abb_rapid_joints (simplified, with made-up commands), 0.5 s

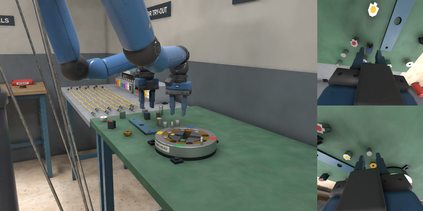R joints -34 33 59 0 -92 -5, 531 92 926, 0 -1 -100, 63 -77 1, 35. L joints 6 8 95 0 -104 -104, 484 259 925, 0 -1 -100, -99 13 0, 36. Torso joints 799. Base. Camera -86 -719 1188, 53 82 -23, 84 -54 0
T_ROB_R: MoveAbsJ [-34.4,32.7,58.8,-0.3,-91.7,-5.0], v10, fine, tool0;
T_ROB_R: g_MoveTo 34.7;
T_ROB_L: MoveAbsJ [6.3,8.4,95.3,0.5,-104.0,-103.7], v10, fine, tool0;
T_ROB_L: g_MoveTo 36.0;
Set_torso [799.2];
Set_base [0.0,0.0,0.0];

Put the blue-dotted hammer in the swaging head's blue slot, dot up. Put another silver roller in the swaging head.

T_ROB_R: MoveAbsJ [-34.7,33.3,57.1,-0.1,-90.3,-4.7], v20, fine, tool0;
T_ROB_L: MoveAbsJ [7.0,8.8,94.2,0.1,-102.9,-105.5], v20, fine, tool0;
